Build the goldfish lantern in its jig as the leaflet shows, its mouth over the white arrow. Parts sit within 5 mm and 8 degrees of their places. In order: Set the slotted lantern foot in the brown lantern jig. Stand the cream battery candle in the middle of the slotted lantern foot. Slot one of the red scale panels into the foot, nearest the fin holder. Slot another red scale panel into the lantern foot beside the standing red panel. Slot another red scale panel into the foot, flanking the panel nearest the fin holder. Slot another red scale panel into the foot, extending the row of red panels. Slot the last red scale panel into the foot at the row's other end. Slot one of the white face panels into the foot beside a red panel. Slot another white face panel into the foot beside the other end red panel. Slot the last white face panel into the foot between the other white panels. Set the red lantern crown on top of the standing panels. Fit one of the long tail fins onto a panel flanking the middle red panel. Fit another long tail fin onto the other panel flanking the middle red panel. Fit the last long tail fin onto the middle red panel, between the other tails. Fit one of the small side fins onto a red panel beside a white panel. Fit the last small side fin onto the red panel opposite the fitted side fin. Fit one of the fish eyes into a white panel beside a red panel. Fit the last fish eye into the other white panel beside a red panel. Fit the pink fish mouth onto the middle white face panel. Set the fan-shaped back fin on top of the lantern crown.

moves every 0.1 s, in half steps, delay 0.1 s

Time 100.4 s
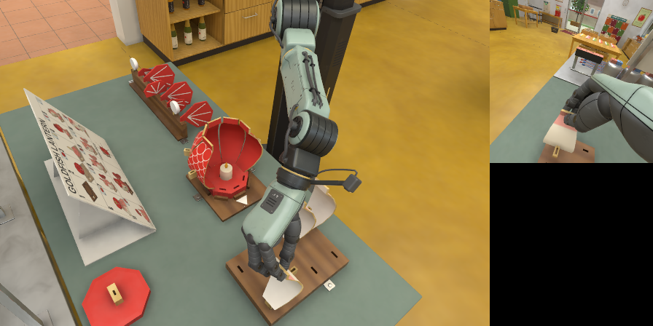C547 R527652323519594471420498440000t519546648i531564650m508566649r487550571e536588446

R489450534499524503500
R485456555499532503500
R481464573499534503500r499501499
R480478587500532504500
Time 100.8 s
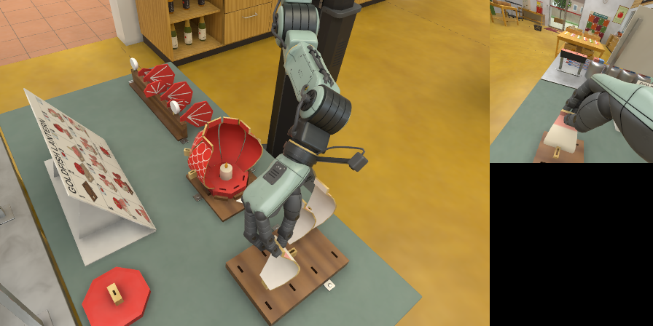C547 R524642332512594467410496456000t519546648i531564650m508566650r487551568e538594452

R481490596500528504500
R483500599501530502500
R488506601502536499500
R495508601503534498500
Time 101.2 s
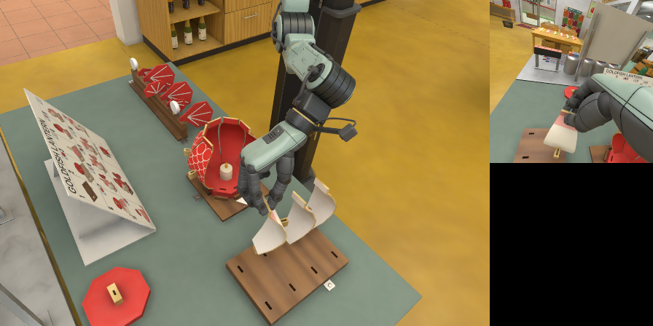C547 R519639356502593465402495482000t519546648i531564650m508566650r486551568e540608469

R499510604503528498500
R499510604503522501500
R501510603503518501500
R501510603502516499500
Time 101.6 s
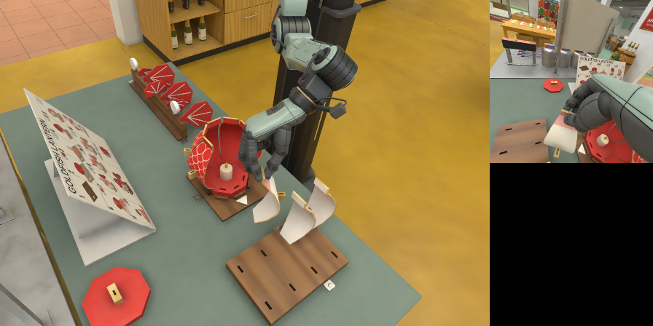C547 R519641379496594465400496499000t519546648i531564650m508566650r486551568e541615484

R501512603502514499500
R499512604502512499500
R498512602502512499500
R496514599503512501500
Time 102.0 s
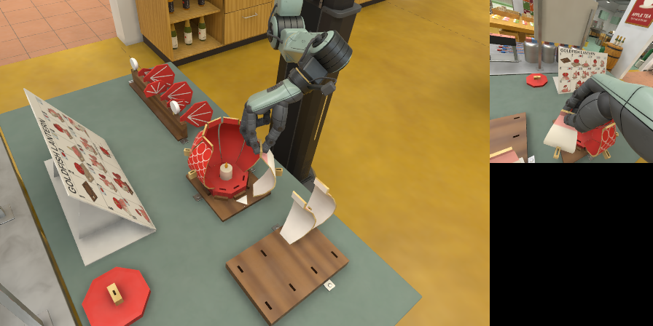C547 R519643398494594465400497508000t519546648i531564650m508566650r486551568e540620498

R494514591503510501500
R488514564502508499500
R483514535
R485510513
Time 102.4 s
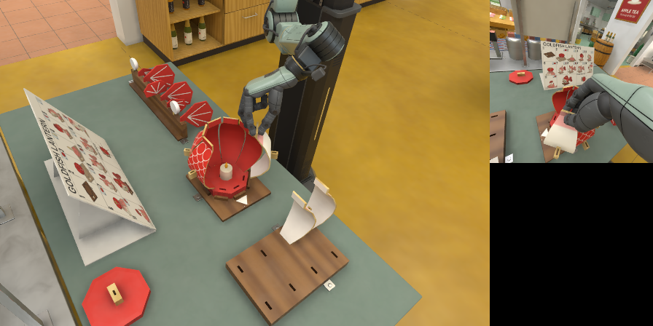C547 R517645415492594466401497514000t519546648i531564650m508566650r486551568e537623513

R493506504t503512497i498493497
hold
R500502500501502502500
R500500500
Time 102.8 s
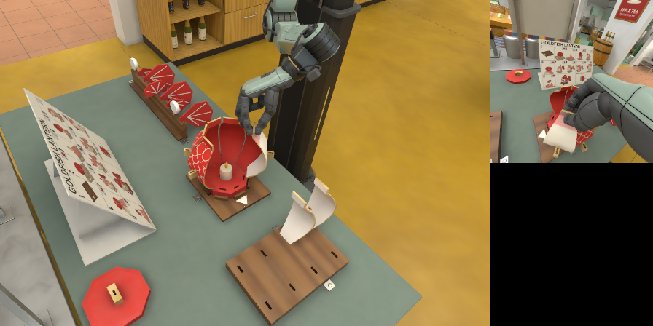C547 R516647416491594467401496515000t519546649i531564650m508566650r486551568e537623515

hold
hold
R496502500499502498500
R488504502498506497500
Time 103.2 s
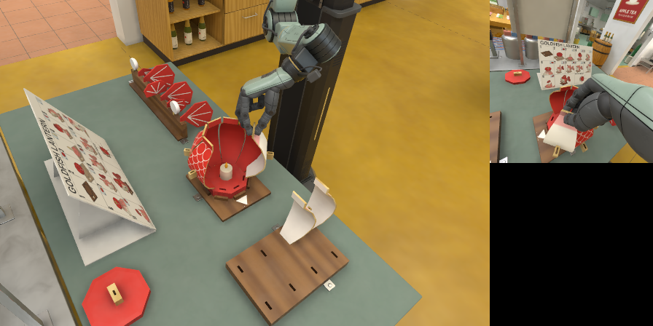C547 R516647416491594467401496515000t519546649i531564650m508566650r486551568e537623515

R484504504500508496500
R485504502501508497500
R488504500499506498500
hold
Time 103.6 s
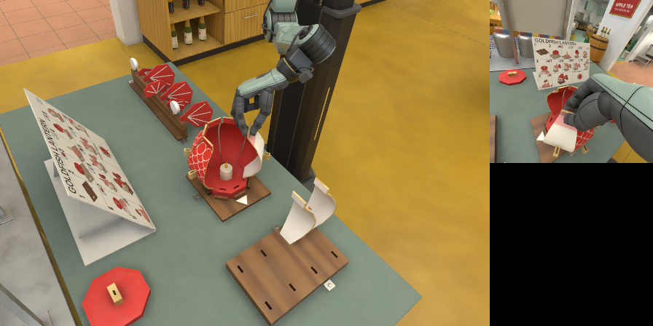C547 R512648416492594467402499521000t519546649i531564650m508566650r486551568e537623514

R500502500
R500502500
hold
hold
R501502502
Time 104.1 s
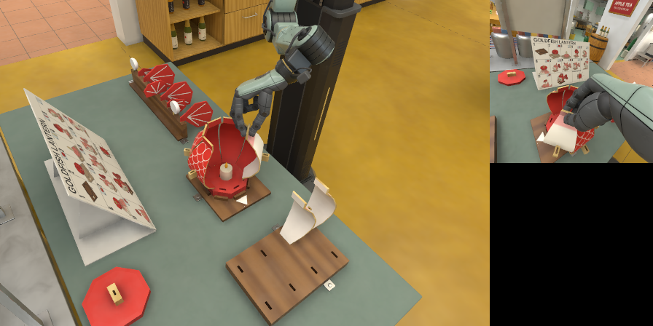C547 R512648416492594466402499521000t519546649i531564650m508566650r486551568e537623514

R500504504
hold
R501502502
R500506500
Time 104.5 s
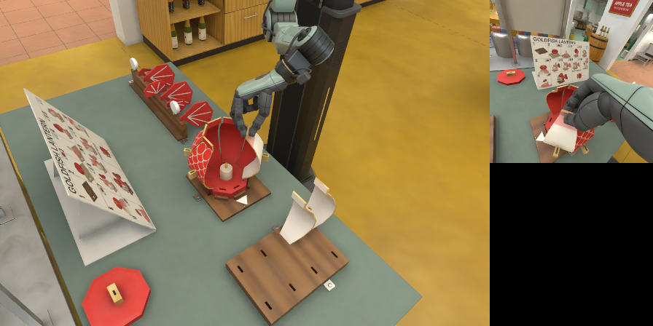C547 R512649417492594466402499521000t519546649i531564650m508566650r486551568e537623515

R500508500
R500506500
hold
hold
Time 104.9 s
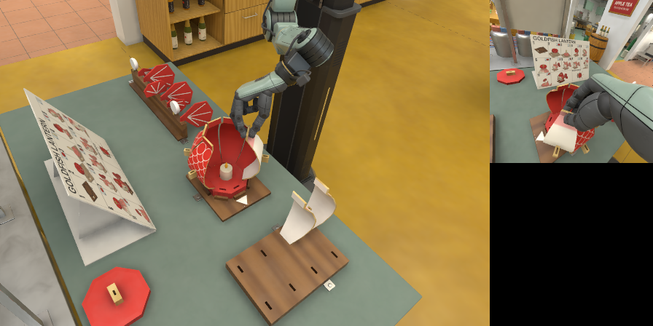C547 R512650417492594467402499521000t519546649i531564650m508566650r486551568e537623515

R500500500
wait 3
R499508498
R497516499
R497518499501500497500
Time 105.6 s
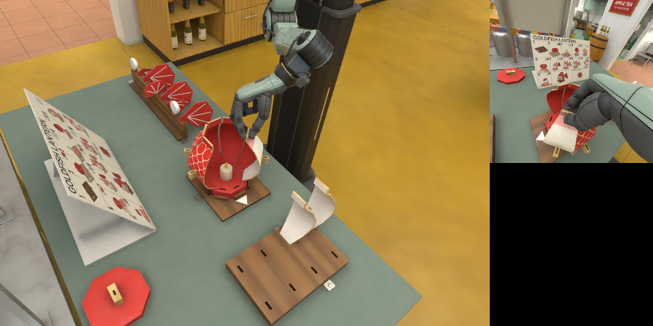C547 R512652417492594466402499521000t519546649i531564650m508566650r486551568e537623515

R498516501
R500510500500498500500
R500506500
hold
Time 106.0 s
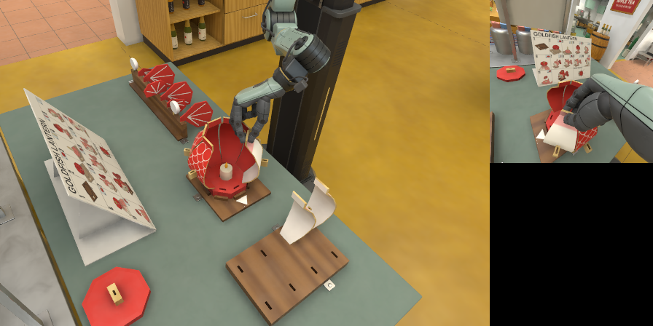C547 R512654417493594467402500521000t519546649i531564650m508566650r486551568e536623516

hold
Rt501506498i499496498m500498499
R500500500t499500500i500499500m500499500
Rt500499500i500501500m500501500
R500502500
Rt501500500i500501500m500501500
Rt500499500i500502500m500502500
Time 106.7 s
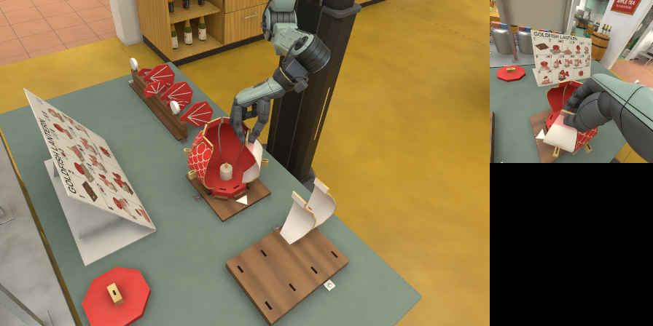C547 R512655417493594467402500520003t519544649i531566650m508567650r486551568e536623516

Rt500495500i500505500m500505500r500500501
Rt500494500i500507500m500506500r500498505
Rt500496500m500504500r500499506
Rm500501500r501499506
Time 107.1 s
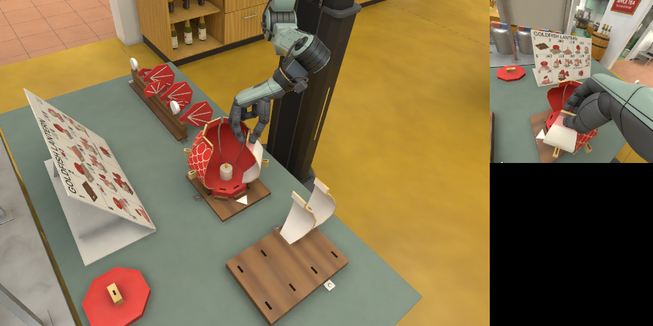C547 R512655417493594467402500520014t519539649i531572650m508573650r486550571e536623516

Rr501499506
R498496501r500499505
R498480501r500499504
R499460498502496499500
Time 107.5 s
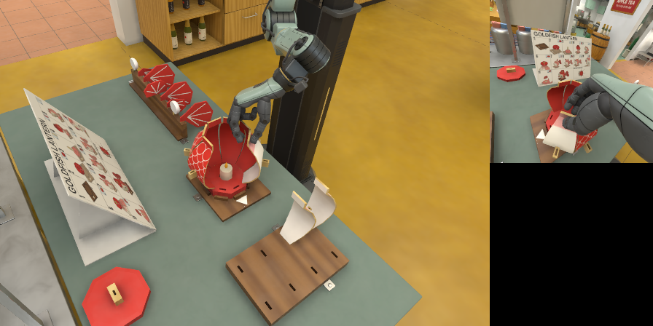C547 R512654417493594467402500521016t519538649i531573650m508573650r486549578e536623516

R504452491504478500500
R507456484506458499500
R508462482507450501500
R509468479507446501500
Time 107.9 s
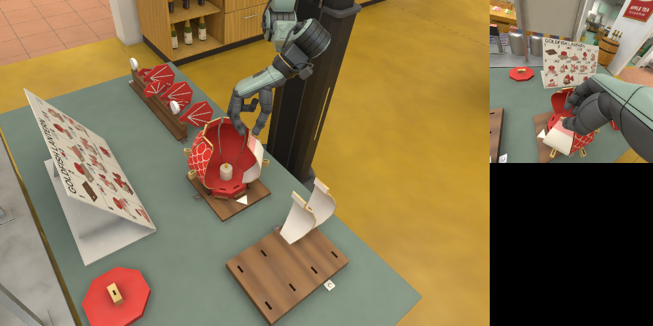C547 R513645415499595469400500504016t519538649i531573650m508573650r487548580e536623516

R510472478508446502500
R511474475508446502500
R513476474508446502500
R513478474508446502500
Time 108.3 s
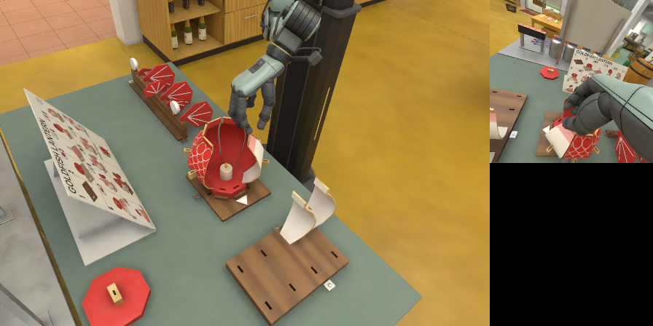C547 R516638410510597479409500459016t519538649i531573650m508573650r487548580e535623514

R515480471507446505500
R517482470506446506500
R518484467507444508500
R520486466507446508500
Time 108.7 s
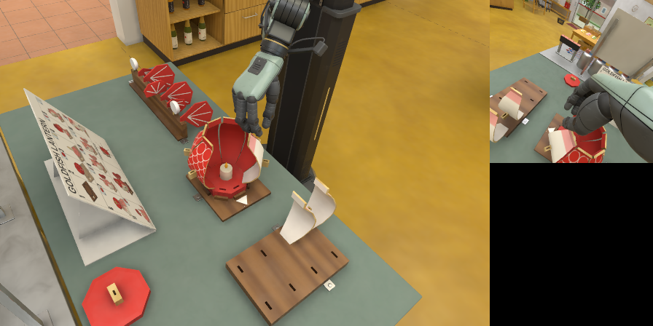C547 R519634405513598488430501429016t519538649i531573650m508573650r487548580e535622510

R521486465507446508500
R521488465505446509500
R522492467503446510500
R524494466503446510500
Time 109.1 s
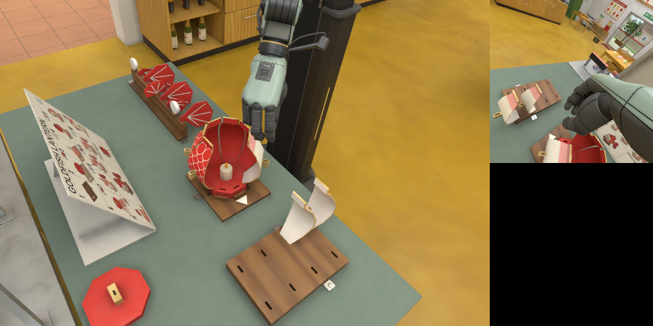C547 R524631397509600498465501406016t519538649i531573650m508573650r487548580e533621500

R522494467502446508500
R522494467500446509500
R522496469499446510500
R521498472499446510500
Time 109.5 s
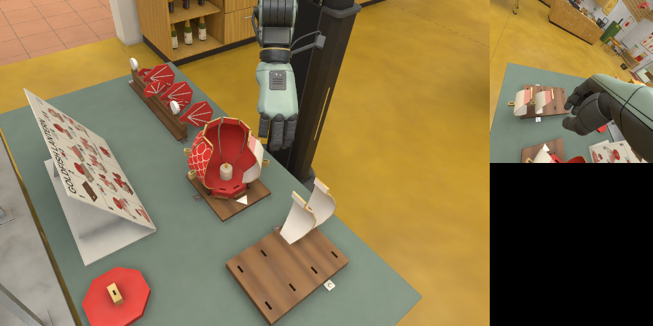C547 R529630389499600502512502401016t519538649i531573650m508573650r487548580e531617488

R518500476498446508500
R518502476497446506500
R517504477497446506500
R516504479495446507500
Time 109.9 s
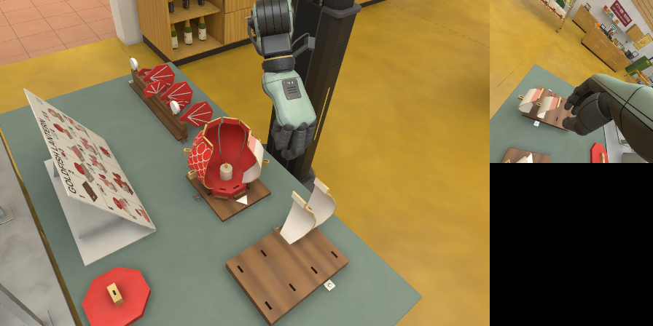C547 R533630384493600499547503412016t519538649i531573650m508573650r487548580e529615482

R515504482494446506500
R513506483494446506500
R510508485494444506500
R510510485493446504500
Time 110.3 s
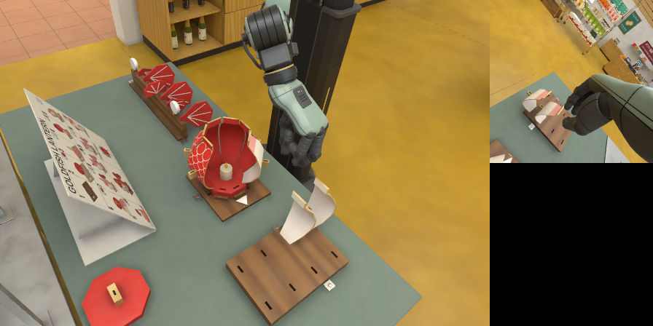C547 R536631379489599492579504438016t519538649i531573650m508573650r487548580e528611475

R510510485493446504500
R511512487493446504500
R509512488492446502500
R507514489491444500500
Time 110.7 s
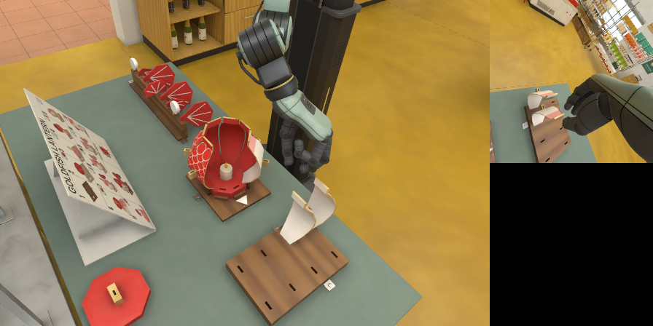C547 R539634375491598480598505481016t519538649i531573650m508573650r487548580e526605466

R507516489491446500500
R506518487491446500500
R506518487492446498500
R505520488492446498500
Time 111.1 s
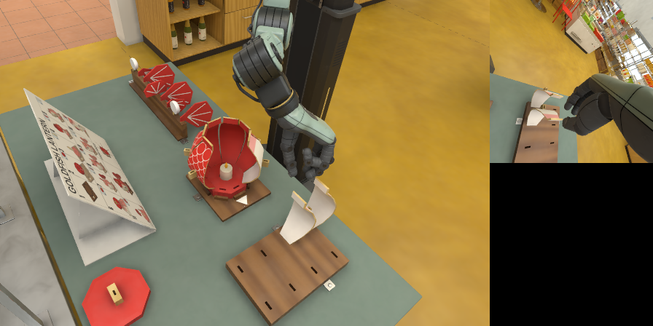C547 R540637372500596473598505518016t519538649i531573650m508573650r487548580e525600460

R505522488492448498500
R503526489494452497500
R502528492495468498500
R501528497497484499500
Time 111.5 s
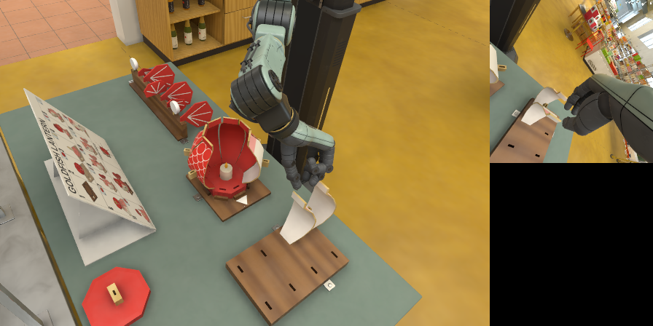C547 R542643370514594470584505554016t519538649i531573650m508573650r487548580e524592451

R500518500
R499506498
hold
hold
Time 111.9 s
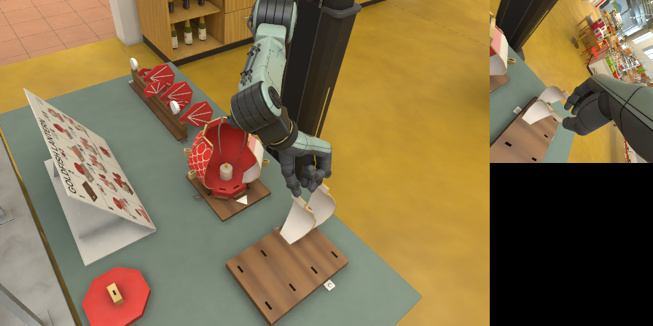C547 R542647369517594470580505560016t519538649i531573650m508573650r487548580e524590449

R498514501
R497530499
R495538498
R494536497t500504500i500497500m500498500
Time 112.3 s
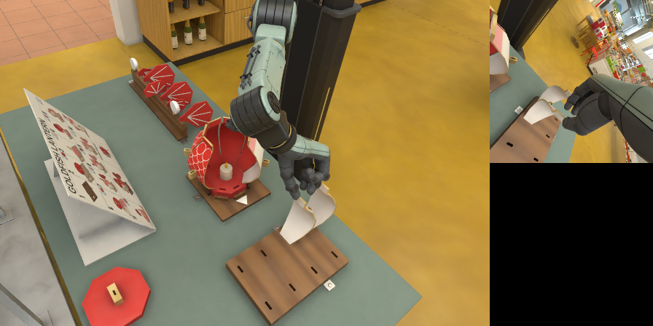C547 R542650369516594470580505560016t519538649i531573650m508573650r487548580e524590449

R496528498t500507500i500494500m500495500
R497516499500500500500t500507500i500494500m500495500
R497508499501500497500t500507500i500493500m500495500
R496504498t500506500i500493500m500495500
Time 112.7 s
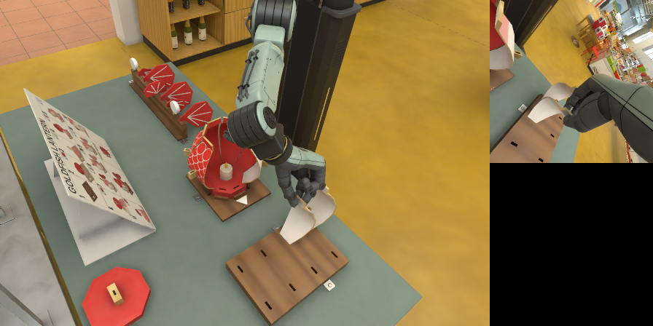C547 R541656368517594470580505560005t519544649i531568650m508569650r487548580e523588447

R494502497502500496500t500502499i499498499m500498500
R494502497t501507497i499497498m500499499r500500499
R496504498t502512496i498495498m500497498r500500497
Rt502515495i498493498m500495497r500500496
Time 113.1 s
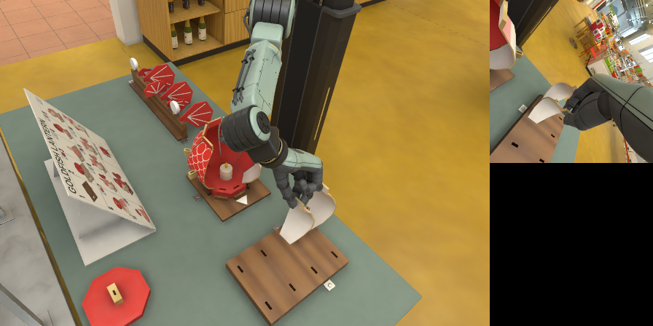C547 R540657368519594471580502560002t519545649i531566650m508567650r487548579e522585445

R500500500500500500500r500500496
Ri499493497r500500497
Rr500500497
R500488500t502513496r500501497
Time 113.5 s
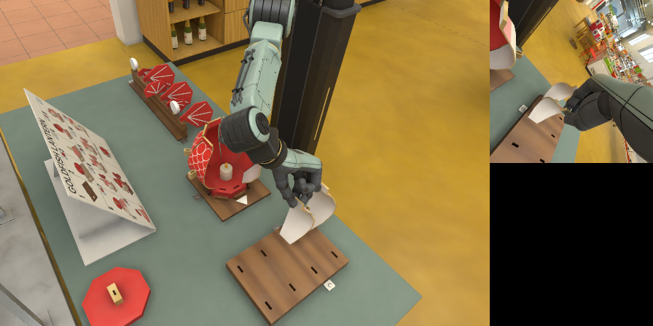C547 R540657368519594472580502560001t519547649i531566651m508567650r487548575e522585445

R500474500
R499466498r500501497
R497464499500506500500
R490462499501524497500r500501497
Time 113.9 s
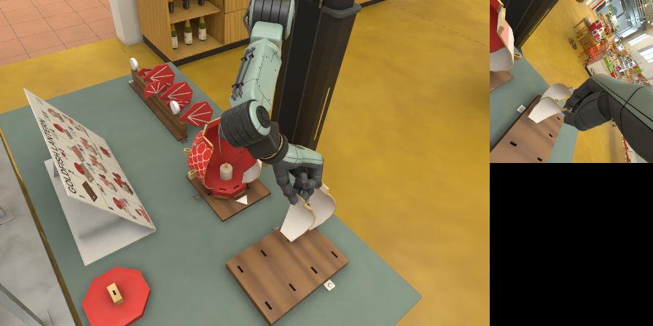C547 R540652368519594472580502560001t519546649i531566650m508567650r487550571e522586445

R482464501500540496500
R476466502500550496500
R472470504500554496500r500501499
R471476505500554496500
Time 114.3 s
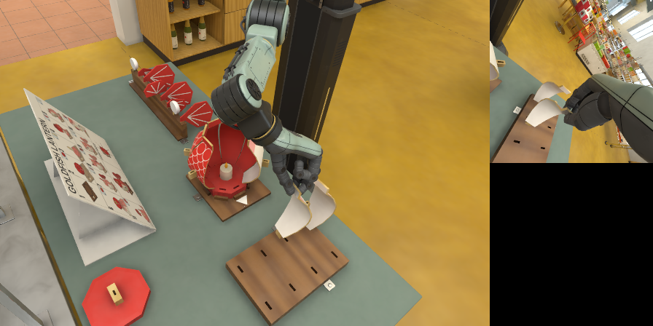C547 R536644367513594467593500537000t519547649i531566650m508567650r487551568e520594454

R469480506498556497500
R465484508499556498500
R463486512499554498500
R462490515500554500500
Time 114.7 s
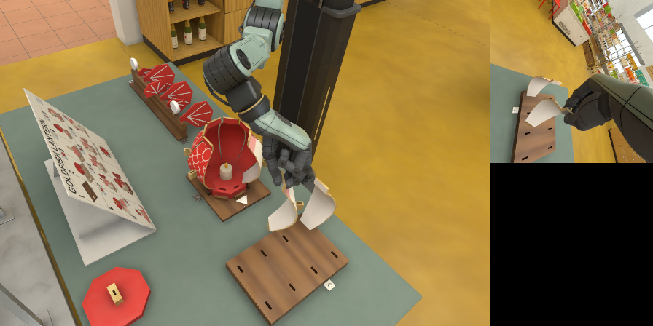C547 R528639369498593465599498490000t519547649i531566650m508567650r487551568e520606469

R461492517498556501500
R460494518498556501500
R460496518500554500500
R461498520500554500500
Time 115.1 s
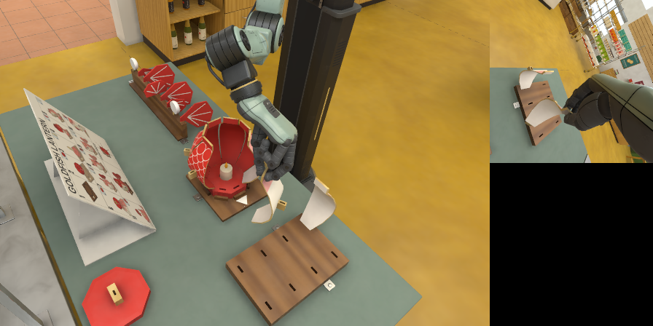C547 R518637373484593468586498450000t519547649i531566650m508567650r487551568e522613480

R460500523498554501500
R462502526497554499500
R465504531497554499500
R467510535498554501500
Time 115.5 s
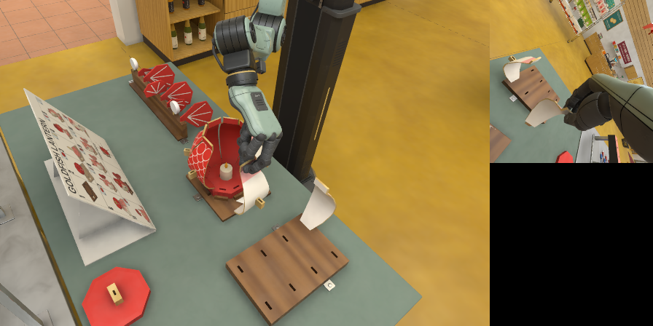C547 R510637377475594475563496422000t519547649i531566650m508567650r487551568e525616488

R467514539501554502500
R467518544501554502500
R469522547500554500500
R472526553502554499500
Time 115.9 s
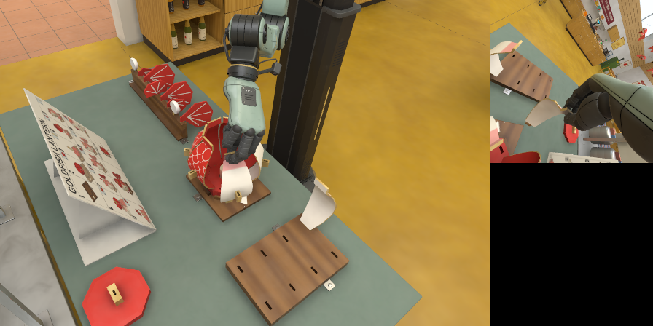C547 R501640388467594489521495402000t519547649i531566650m508567650r487551568e530621501

R474526556503552501500
R485524547503534501500
R495518535501516502500
R500512521501506502500
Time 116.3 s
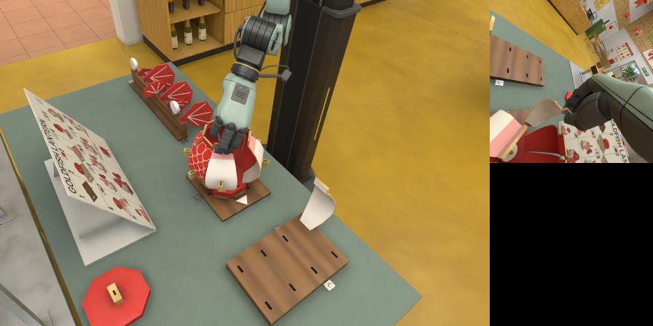C547 R497645398466594499491496401000t519547649i531566650m508567650r487551568e532622507

hold
R500502500
hold
hold
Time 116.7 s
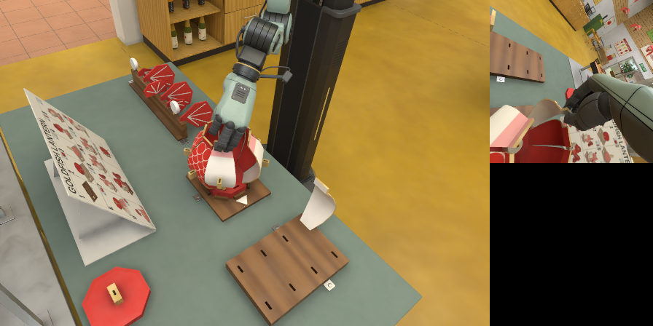C547 R497647401466594501488496401000t519547649i531566650m508567650r487551568e532622510

Rt503513496m499494497
hold
hold
R501502506498502501500
